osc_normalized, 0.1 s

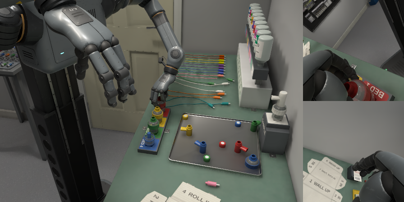R 516 -253 507, 0 0 -100, 100 0 0, 96, tips 17 -13 122, 29 106 123, 6 107 125, -18 107 121. L 236 297 74, 2 0 -100, 5 100 0, 40, tips 18 -17 123, 26 -73 124, 6 -73 125, -14 -42 57. Base. Camera 851 -529 729, -53 66 -53, 79 61 -4

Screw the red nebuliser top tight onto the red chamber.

[0.000, 0.000, 0.000, 0.000, 0.000, 0.000, -1.00, 0.000, 0.000, 0.000, 0.000, 0.000, 0.000, 0.000, 0.000, 0.000, 0.000, 0.000, 0.000, 0.005, 0.002, -0.001, -0.005, 0.001, -0.112, 0.48, 0.000, 0.000, 0.000, 0.000, 0.000, 0.000, 0.000, 0.000, 0.000, 0.000, 0.000, 0.000, 0.000, 0.000, 0.000]
